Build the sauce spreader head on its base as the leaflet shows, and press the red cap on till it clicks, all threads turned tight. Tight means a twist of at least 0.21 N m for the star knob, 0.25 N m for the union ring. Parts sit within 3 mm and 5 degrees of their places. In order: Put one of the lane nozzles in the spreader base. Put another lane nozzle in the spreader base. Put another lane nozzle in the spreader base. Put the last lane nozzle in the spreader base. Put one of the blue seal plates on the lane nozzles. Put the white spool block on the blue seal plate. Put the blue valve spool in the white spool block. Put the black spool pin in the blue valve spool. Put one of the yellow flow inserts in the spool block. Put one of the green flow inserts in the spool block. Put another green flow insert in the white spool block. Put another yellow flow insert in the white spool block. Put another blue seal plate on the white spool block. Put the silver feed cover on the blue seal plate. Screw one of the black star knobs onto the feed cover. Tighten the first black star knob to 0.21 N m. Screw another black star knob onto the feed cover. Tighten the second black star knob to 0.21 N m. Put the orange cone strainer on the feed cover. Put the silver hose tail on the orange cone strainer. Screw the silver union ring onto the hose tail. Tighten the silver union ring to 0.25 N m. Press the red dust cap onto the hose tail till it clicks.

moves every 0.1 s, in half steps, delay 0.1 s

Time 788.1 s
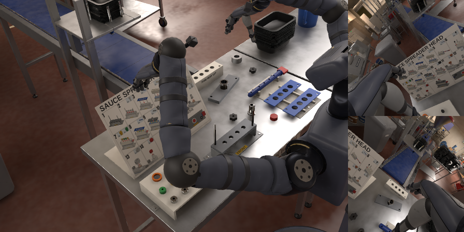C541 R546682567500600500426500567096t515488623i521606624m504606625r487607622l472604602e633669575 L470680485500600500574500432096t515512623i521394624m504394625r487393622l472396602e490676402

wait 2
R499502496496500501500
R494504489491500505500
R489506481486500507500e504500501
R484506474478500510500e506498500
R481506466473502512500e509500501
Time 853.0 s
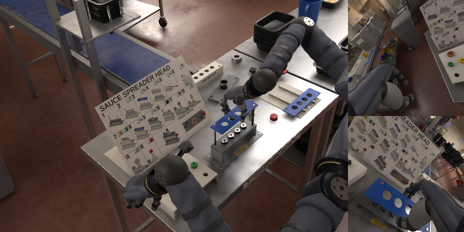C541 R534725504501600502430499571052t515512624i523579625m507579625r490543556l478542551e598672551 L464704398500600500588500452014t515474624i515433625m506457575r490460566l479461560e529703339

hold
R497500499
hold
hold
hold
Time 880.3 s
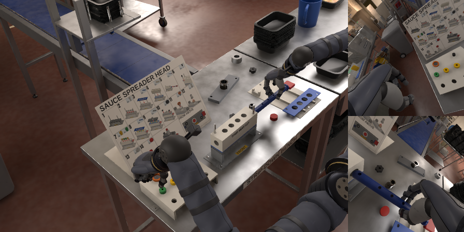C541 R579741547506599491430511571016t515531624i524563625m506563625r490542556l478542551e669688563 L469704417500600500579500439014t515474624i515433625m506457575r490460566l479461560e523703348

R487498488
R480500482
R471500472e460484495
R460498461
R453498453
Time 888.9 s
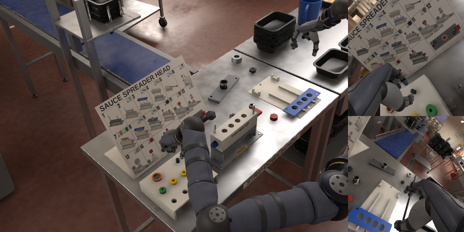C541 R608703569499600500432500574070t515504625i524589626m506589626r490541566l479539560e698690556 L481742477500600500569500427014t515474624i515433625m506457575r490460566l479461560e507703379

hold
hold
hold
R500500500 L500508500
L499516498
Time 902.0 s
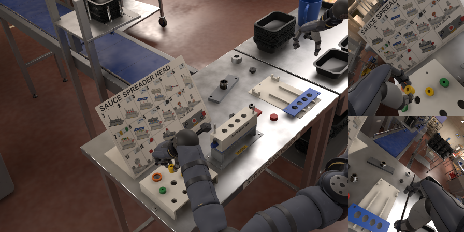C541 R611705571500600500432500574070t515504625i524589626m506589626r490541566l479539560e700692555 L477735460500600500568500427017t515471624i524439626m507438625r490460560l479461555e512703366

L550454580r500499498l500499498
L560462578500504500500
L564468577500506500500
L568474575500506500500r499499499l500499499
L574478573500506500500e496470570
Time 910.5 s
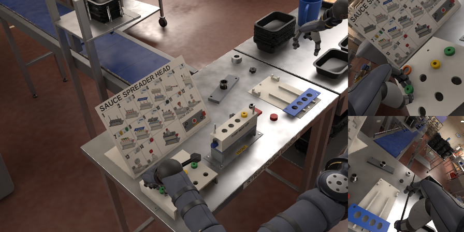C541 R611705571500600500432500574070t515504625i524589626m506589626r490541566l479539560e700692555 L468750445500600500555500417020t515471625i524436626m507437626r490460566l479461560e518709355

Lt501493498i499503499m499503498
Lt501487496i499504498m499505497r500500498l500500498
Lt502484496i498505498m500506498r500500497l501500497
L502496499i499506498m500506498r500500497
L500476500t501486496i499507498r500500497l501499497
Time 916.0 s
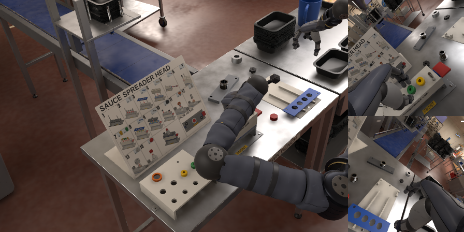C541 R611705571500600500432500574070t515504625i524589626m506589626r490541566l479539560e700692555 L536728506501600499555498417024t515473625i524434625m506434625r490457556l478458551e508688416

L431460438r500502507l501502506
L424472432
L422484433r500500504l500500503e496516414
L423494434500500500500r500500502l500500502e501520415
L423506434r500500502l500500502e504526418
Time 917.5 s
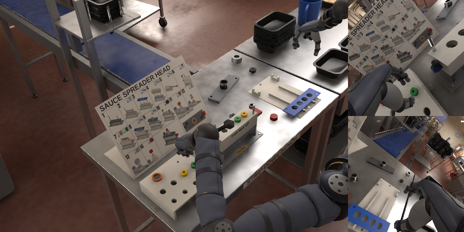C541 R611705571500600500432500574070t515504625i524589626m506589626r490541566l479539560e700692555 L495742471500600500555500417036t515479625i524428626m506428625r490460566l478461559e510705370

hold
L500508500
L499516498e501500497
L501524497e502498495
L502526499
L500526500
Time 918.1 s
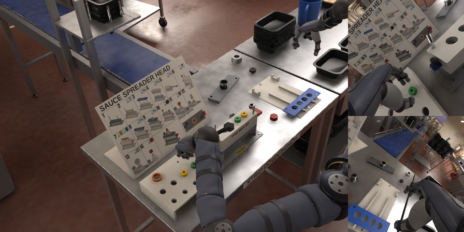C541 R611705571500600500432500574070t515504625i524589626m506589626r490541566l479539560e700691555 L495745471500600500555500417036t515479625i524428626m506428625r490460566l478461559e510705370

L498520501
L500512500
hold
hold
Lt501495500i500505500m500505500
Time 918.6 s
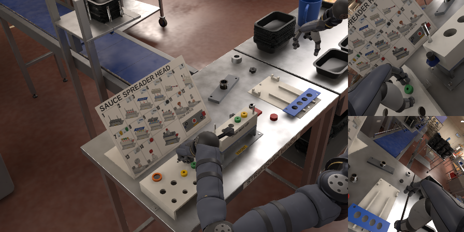C541 R611705571500600500432500574070t515504625i524589626m506589626r490541566l479539560e700691555 L495750471500600500555500417036t514479625i524428626m506428625r490460566l478461559e510706369

Lt501494500i500506500
Lt500494500i500506500m500505500
Lt500495500i500506500m500506500
Lt500495500i500506500m500505500
Lt500495500i500506500m500506500
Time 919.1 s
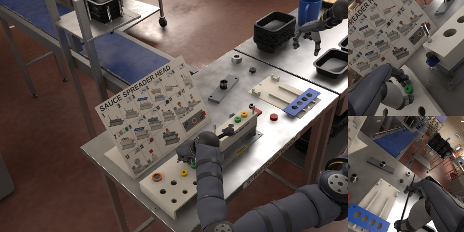C541 R611705571500600500432500574070t515504625i524589626m506589626r490541566l479539560e700691555 L495750471500600500555500417021t515472625i524436626m506435626r490460566l478461559e510706369

Lt500499500m500506500
Lt500494498i499503498m500503498
Lt501488496i498505498m500504497r500500497l501500498
Lt501483495i498507498m499506497
L499496498i499507498r500500497l501500497
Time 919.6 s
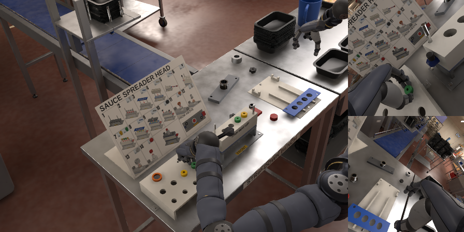C541 R611705571500600500432500574070t515504625i524589626m506589626r490541566l479539560e700692555 L495750471500600500555500417017t515470624i524438625m507438625r490460564l479461558e510706370

L500478500t501486496i499508497r500500497
L499454503m500507497r500500497l500500498
L492434520r500500497l500500498
L487424541
L494424560r500499497l500499498
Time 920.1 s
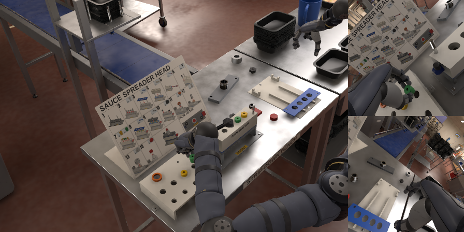C541 R611705571500600500432500574070t515504625i524589626m506589626r490541566l479539560e700691555 L494739473500600500555500417016t515469624i524439625m506438625r490460560l479461555e510704372

L510428569
L530438570r500499498l500499498e490458576
L545446571
L559458568r499499498l500499498
L571468566
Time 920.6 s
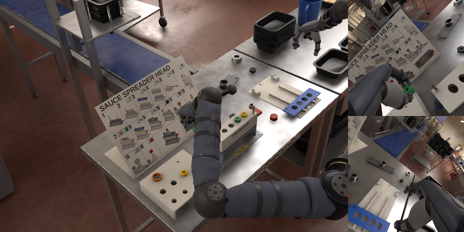C541 R611705571500600500432500574070t515504625i524589626m506589626r490541566l479539560e700691555 L501722492500600500555500417016t515469624i524439625m506438625r490459557l478459552e506694391

L581482558e506472568
L587496547e508474557
L590516525
L586530507
L562534490
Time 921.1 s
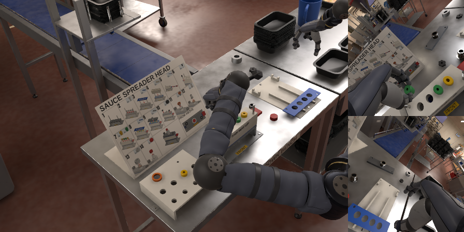C541 R611705571500600500432500574070t515504625i524589626m506589626r490541566l479539560e700692555 L523721503499600500555500417016t515469624i524439625m506438625r490458556l478459551e507688408

L536530483
L518520485
L508510493
hold
hold
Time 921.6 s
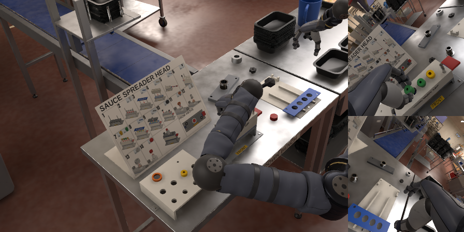C541 R611705571500600500432500574070t515504625i524589626m506589626r490541566l479539560e700692555 L531727501500600500555500417016t515469624i524439625m506438625r490458556l478459551e507689409

hold
hold
L500502500499500498500
L503506501499500496500
L503508501
L501506502
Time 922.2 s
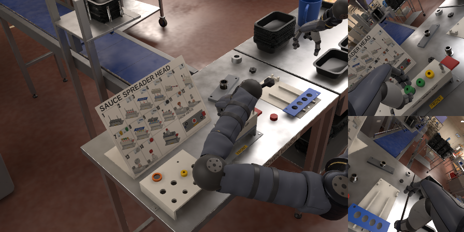C541 R611705571500600500432500574070t515504625i524589626m506589626r490541566l479539560e700692555 L531728501501600499555499417016t515469624i524439625m506438625r490458556l478459551e507690409

L500506500
L499506498
L499510498
L500512500
L500514500
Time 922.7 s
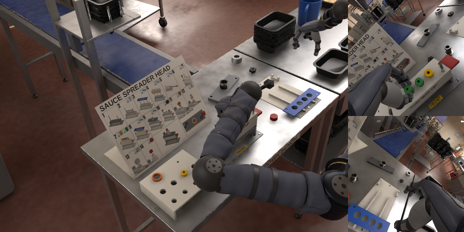C541 R611705571500600500432500574070t515504625i524589626m506589626r490541566l479539560e700692555 L531730501501600499555499417016t515469624i524439625m506438625r490458556l478459551e507690409

L500512500
hold
hold
hold
Lt500493498i499504499m500503499
Lt500499500i500501500m500501500
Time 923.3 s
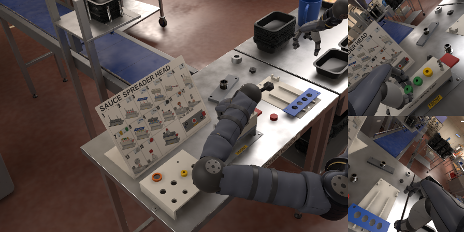C541 R611705571500600500432500574070t515504625i524589626m506589626r490541566l479539560e700692555 L531732501501600499555499417016t515469624i524439625m506438625r490458556l478459551e506692409

Lt500501500i500498500m500498500
L502496499t500502500i500497500m500497500
L502476499t500503500i500496500m500496500
L497454497t500507500i500492500m500493500r500501502l500501501e507472495
L481436483i500493500m500493500r500501506l501503503
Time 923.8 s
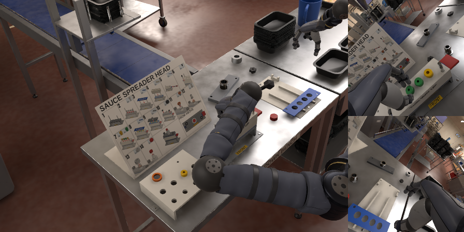C541 R611705571500600500432500574070t515504625i524589626m506589626r490541566l479539560e700692555 L531728501502600500555499417024t515473625i524434625m506434626r490458556l478459551e507691409

L462432467r500500505l501502505
L441452449r500500503
L427482435r500500502l500500502
L421506431r500500502l500500502
L421518431r500500502
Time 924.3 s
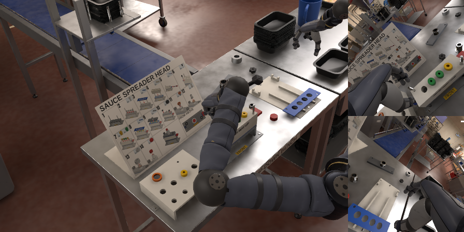C541 R611705571500600500432500574070t515504625i524589626m506589626r490541566l479539560e700692555 L517717489501600500555499417035t515478625i524428625m506427626r490459562l478461556e507689396

L423530434r500500502l501500502e508532416
L425536436501500502500r500500502
L428544437l500500502
L431552440r500501501
L437560444r500501501
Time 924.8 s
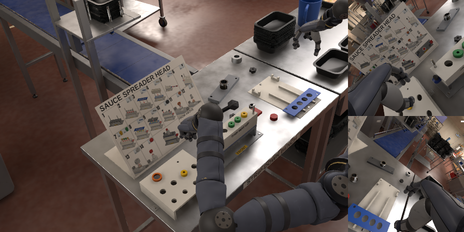C541 R611705571500600500432500574070t515504625i524589626m506589626r490541566l479539560e700692555 L497727472501600500555499417036t515479625i524428625m506427626r490459565l478461559e509698375

L444566452501500502500
L462562467
L480550482
L493530492
L497510499
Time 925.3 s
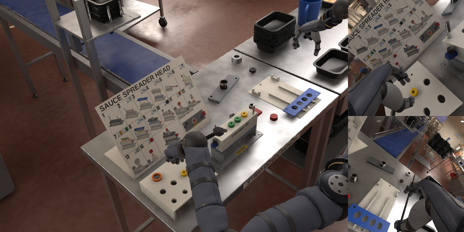C541 R611705571500600500432500574070t515504625i524589626m506589626r490541566l479539560e700692555 L486741462500600500555500417036t515479625i524428625m506427626r490460566l478461560e513706364

hold
hold
L500508500
L500516500
L501524497
L501526497
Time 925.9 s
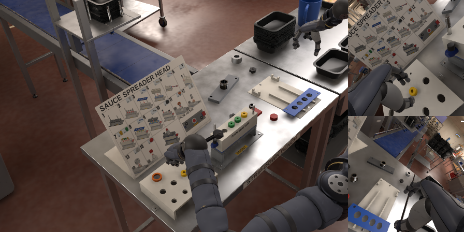C541 R611705571500600500432500574070t515504625i524589626m506589626r490541566l479539560e700692555 L486744462500600500555500417036t515479625i524428625m506427626r490460566l478461560e513707363

L500526500
L501520502
L500512500
hold
hold
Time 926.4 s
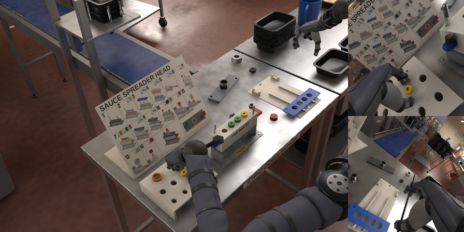C541 R611705571500600500432500574070t515504625i524589626m506589626r490541566l479539560e700692555 L486750462500600500555500417036t515479625i524428625m506427626r490460566l478461560e513708363

hold
Lt500494500i499505500m500505500
hold
Lt500495500i500505500m500506500
Lt500495500i500505500m500506500
Lt500495500i500505500m500506500
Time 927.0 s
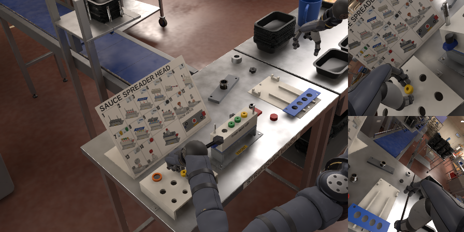C541 R611705571500600500432500574070t515504625i524589626m506589626r490541566l479539560e700692555 L486750462500600500555500417025t515473625i524433625m506433626r490460566l478461560e513708362

Lt500495500i500506500m500506500
Lt500499500i500501500m500501500
Lt501493498i499503499m500503498l501500499
Lt501488496i499505498m500505497r500500497l501499497
Lt501484495i499507498m500507497
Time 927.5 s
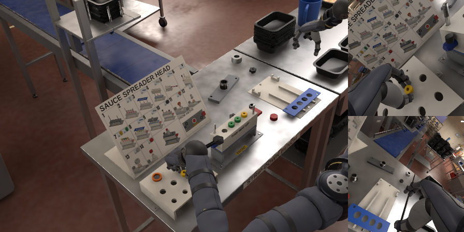C541 R611705571500600500432500574070t515504625i524589626m506589626r490541566l479539560e700692555 L486750462500600500555500417018t515471625i524437626m506437626r490460566l478461559e513708362

L500486500r500500497l501500497e501488502
L501464502i499508498m500507497r500500497l501500498
L512440510l500500498
L530424523498504501500r500500497l500500498
L543416537498506501500
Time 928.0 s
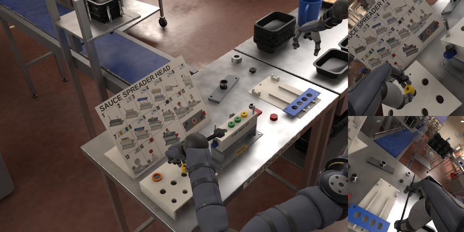C541 R611705571500600500432500574070t515504625i524589626m506589626r490541566l479539560e700692555 L488741463500600500555500416016t515469624i524438626m506437625r490460561l479460555e513705364

L553420547500508500500r500499497l500499498
L559426551500508500500
L562430554500508500500e486456561
L566434557500508500500t502486496r500499498l500499498
L570442557499510498500
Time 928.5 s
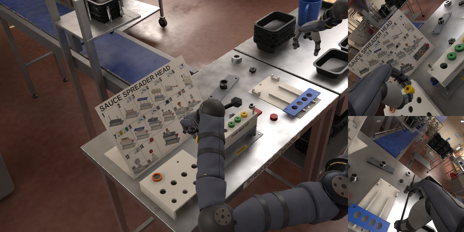C541 R611705571500600500432500574070t515504625i524589626m506589626r490541566l479539560e700692555 L503720477499600500549500413016t515469624i524438626m506437625r490459558l478459552e509697376

L573454561499510498500
L575470566500510500500r500498499
L569502560502510499500
L552548543e497500539
L530572523500504500500e495518521
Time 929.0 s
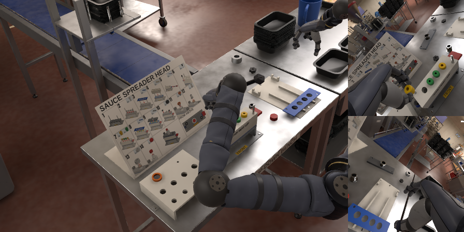C541 R611705571500600500432500574070t515504625i524589626m506589626r490541566l479539560e700692555 L522714493500600500541500409016t515469624i524438626m506438625r490457556l478459551e507688395

L512564509e493524505
L501544502
L499522498
L502508499
L500502500
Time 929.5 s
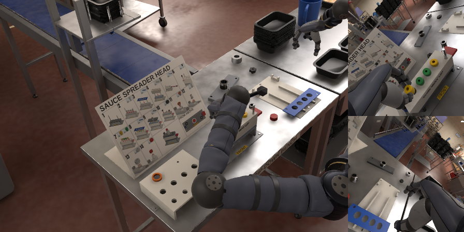C541 R611705571500600500432500574070t515504625i524589626m506589626r490541566l479539560e700691555 L524727495500600500540500408016t515469624i524438626m506438625r490457556l478459551e506692398

hold
hold
hold
L500502500501500497500
L499506498
L497506499501500497500
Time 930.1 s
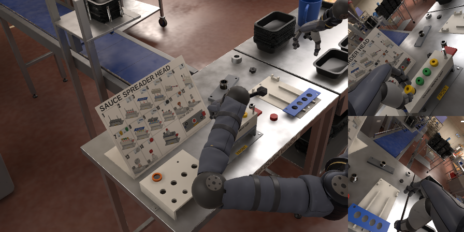C541 R611705571500600500432500574070t515504625i524589626m506589626r490541566l479539560e700692555 L524727495501600500540500408016t515469624i524438626m506438625r490457556l478459551e506693397

L498506501
L500506500
L502508499
L500510500
L500512500
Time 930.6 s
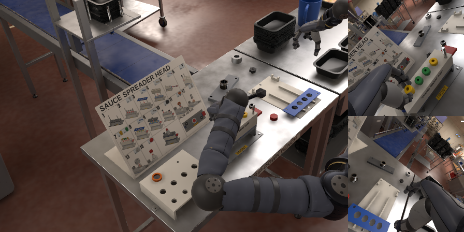C541 R611705571500600500432500574070t515504625i524589626m506589626r490541566l479539560e700692555 L524729495502600501540500408016t515469624i524438626m506438625r490457556l478459551e505694397

L499514498
L499512498
L500506500
hold
hold
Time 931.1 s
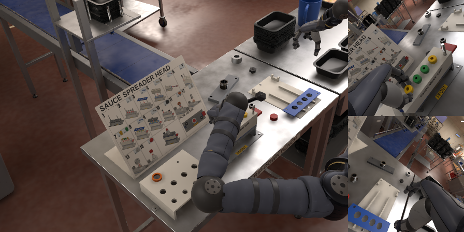C541 R611705571500600500432500574070t515504625i524589626m506589626r490541566l479539560e700692555 L524732495502600501540500408016t515469624i524438626m506438625r490457556l478459551e505696396

R500524494 Lt501493498i499504499m500503499
R502552487 L500500500500498500500t500499500i500501500m500501500
R503580480 Lt500501500i500498500m500498500
R502598476 L500496500500502500500t500502500i500497500m500497500
R503608473501498502500 L496478501500502500500t500503500i500496500m500496500
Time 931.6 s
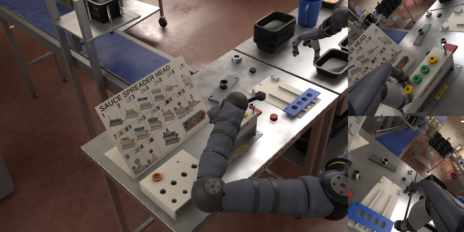C541 R611712569500600501432499574070t515504625i524589626m506589626r490541566l479539560e703696554 L524732495502600501540500409018t515471625i524437626m506437626r490457556l478459551e505696397

R503608473 L489456500500498500500t500507500i500492500m500493500r500501502l500501501
R502608471 L472438487500492500500t500511500i500489500m500489500r500504503l501502505
R503602473501500502500 L453430470500488500500r500501505l500501504
R503582478 L444432450500484500500r500501503l500501503e510476458
R500558483 L443442436498480501500m500499500r499499505l500500503e511480449
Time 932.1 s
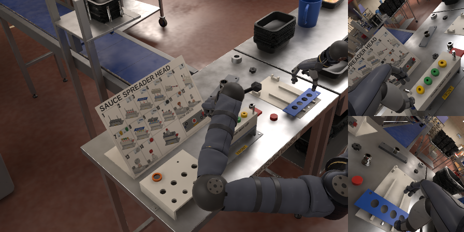C541 R611744561499600501432498573070t515504625i524589626m506589626r490541566l479539560e709705552 L518720492502600501544500410041t515481625i524425626m507425625r490460559l478460554e506692394

R500534489500498500500 L444450427499478503500e512490445
R501516496 L445458424501478502500r500499503l500499503e513498442
L447462419500478500500r500500502l501500502
L448466417498478501500
L451472413498478501500
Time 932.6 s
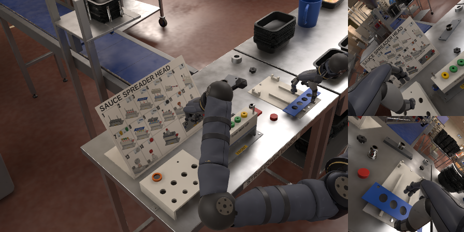C541 R611752559498600501431498572070t515504625i524589626m506589626r490541566l479539560e710707551 L503707473501600501561500421044t515483624i524424626m507424625r490459564l478460558e510690379

L454478410498476501500r500501501l500501501
L460484408498476501500
L467492410498478501500
L483508425498484501500
L499518449498490501500
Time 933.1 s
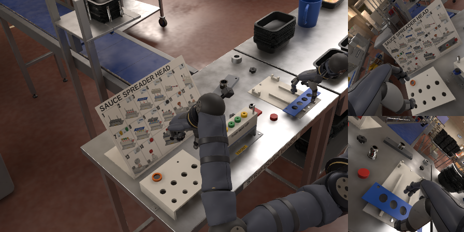C541 R611752559498600501431498572070t515504625i524589626m506589626r490541566l479539560e710707551 L492701448500600500576500436044t515483625i524424626m507424625r490460566l478461560e515694363

L504514475
hold
hold
hold
R500508500
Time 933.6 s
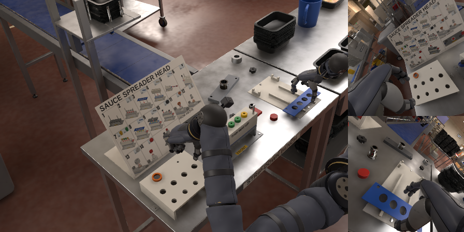C541 R611752559498600501431498572070t515504625i524589626m506589626r490541566l479539560e710707551 L491704442500600500579500439044t515483625i524424626m507424625r490460566l478461560e517697358

R499516498
R499524498 L500500500
R499528498
R500526500
R500520500
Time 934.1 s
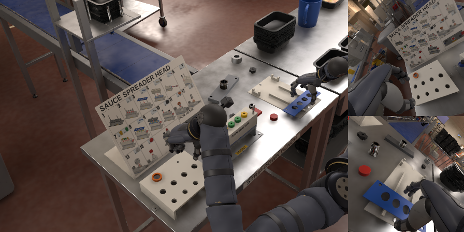C541 R611757559499600501431498572070t515504625i524589626m506589626r490541566l479539560e710708552 L491704442500600499579500439044t515483625i524424626m507424625r490460566l478461560e517697358

R500512500
hold
hold
hold
Rt500504500i500498500m500495500
hold
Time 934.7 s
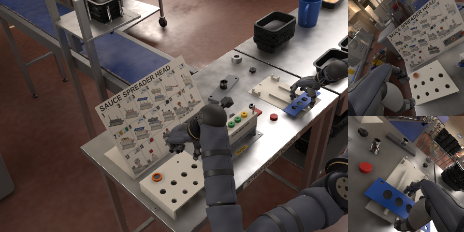C541 R611760559499600501431498572070t515504625i524589626m506589626r490541566l479539560e710708552 L491704442500600499579500439044t515483625i524424626m507424625r490460566l478461560e517697358

Rt500504500m500495500
Rt500504500i500498500m500495500
Rt500504500m500495500
Rt500504500i500498500m500495500
Rt500504500i500498500m500495500
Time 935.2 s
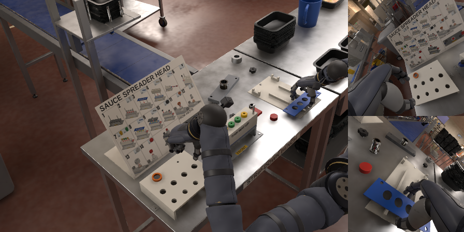C541 R611760559499600501431498572058t515510625i524586626m506581626r490541566l479539560e710708552 L491704442500600499579500439044t515483625i524424626m507424625r490460566l478461560e517697358

Rt500499500m500499500
Ri500497500
Ri500497499
Ri500497500
Ri500496500
Ri500495500
Ri500495500
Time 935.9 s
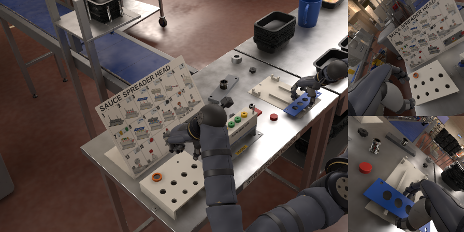C541 R611760559499600501431498572055t515510625i524581626m506580626r490541566l479539560e710708552 L491704442500600499579500439044t515483625i524424626m507424625r490460566l478461560e517697358

Rt500501500i500499500
Rt500506500i500499500m500497499r500500499l500500499
Rt501511499i500497499m500495498r500500497l500500497
Rt501511499i500495499m500495499l501500497
Rt501511499i499494499m500494499r500500497
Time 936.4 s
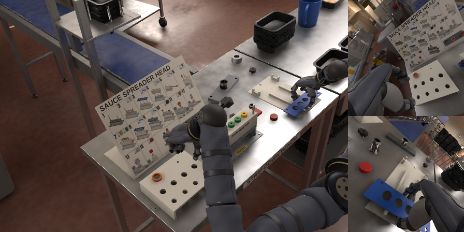C541 R611760559499600501431498572052t515511624i524578625m506578625r490541564l479539558e710708552 L491704442500600499579500439044t515483625i524424626m507424625r490460566l478461560e517697358

R500498500r500500497l501501498
R500494500l500500498
R500490500r500500497l500500498
R500486500l500500498
R502480499t500511499r500501497l500501498
R502482499
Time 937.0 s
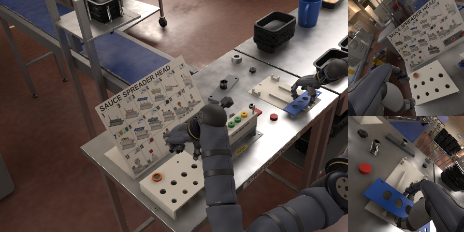C541 R611759559499600501431498572052t515511624i523578625m506578625r490541560l479540554e710708552 L491704442500600499579500439044t515483625i524424626m507424625r490460566l478461560e517697358

Rr500501498l500501498
hold
hold
R500474500r499501499l500501499
R497448499
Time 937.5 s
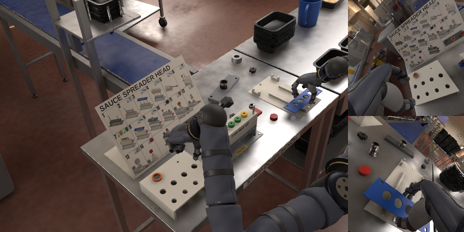C541 R611756559499600501431498572052t515511624i523578625m506578625r490542557l478541552e710708551 L491704442500600499579500439044t515483625i524424626m507424625r490460566l478461560e517697358

R486426490
R471414479e461460523
R452416467502500499500e439438531
R437426457
R428438450
